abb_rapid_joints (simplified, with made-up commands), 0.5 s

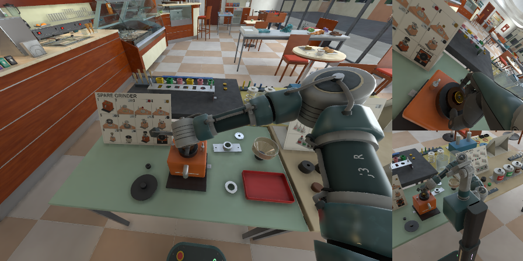R joints 104 15 -113 114 58 -75 108, 482 77 169, -1 0 -100, 100 1 -1, 33, tips 15 14 111, 16 79 112, 6 44 67, -10 42 60, -22 41 54. Torso joints 691. Base. Head 6 46. Camera 134 6 634, 69 7 -72, 10 -99 0
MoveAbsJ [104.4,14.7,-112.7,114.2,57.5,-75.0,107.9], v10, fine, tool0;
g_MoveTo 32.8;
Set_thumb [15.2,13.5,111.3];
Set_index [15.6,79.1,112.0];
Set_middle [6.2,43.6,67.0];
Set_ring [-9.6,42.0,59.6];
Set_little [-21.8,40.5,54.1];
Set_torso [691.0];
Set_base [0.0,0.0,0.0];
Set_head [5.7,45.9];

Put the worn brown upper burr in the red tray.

MoveAbsJ [105.3,15.0,-111.7,114.6,58.8,-75.5,107.2], v20, fine, tool0;
g_MoveTo 16.2;
Set_thumb [16.7,27.4,108.8];
Set_index [16.8,66.6,108.5];
Set_middle [6.2,44.8,64.0];
Set_ring [-10.3,42.9,56.4];
Set_little [-21.7,41.4,51.6];
